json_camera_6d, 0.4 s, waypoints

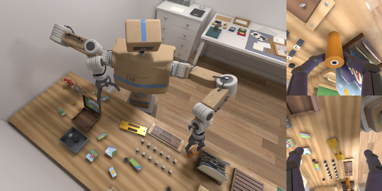R -206 4 852, 11 68 72, 69 -57 43, 126, tips 0 -74 146, 0 74 147. L 299 330 830, 6 82 57, 97 -20 17, 31, tips 0 24 145, 0 -23 146. Base. Camera 945, 3 -58 -81
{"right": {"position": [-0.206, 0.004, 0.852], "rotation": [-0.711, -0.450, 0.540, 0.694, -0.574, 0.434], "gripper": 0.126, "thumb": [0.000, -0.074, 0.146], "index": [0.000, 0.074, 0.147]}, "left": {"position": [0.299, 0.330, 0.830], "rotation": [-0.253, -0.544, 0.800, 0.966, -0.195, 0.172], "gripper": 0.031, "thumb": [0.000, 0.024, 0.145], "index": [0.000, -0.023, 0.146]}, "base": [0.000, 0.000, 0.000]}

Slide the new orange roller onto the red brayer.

{"right": {"position": [-0.206, 0.003, 0.852], "rotation": [-0.711, -0.449, 0.541, 0.694, -0.575, 0.434], "gripper": 0.126, "thumb": [0.000, -0.074, 0.146], "index": [0.000, 0.074, 0.147]}, "left": {"position": [0.299, 0.306, 0.797], "rotation": [-0.253, -0.544, 0.800, 0.965, -0.195, 0.173], "gripper": 0.016, "thumb": [0.000, 0.007, 0.139], "index": [0.000, 0.003, 0.136]}, "base": [0.000, 0.000, 0.000]}
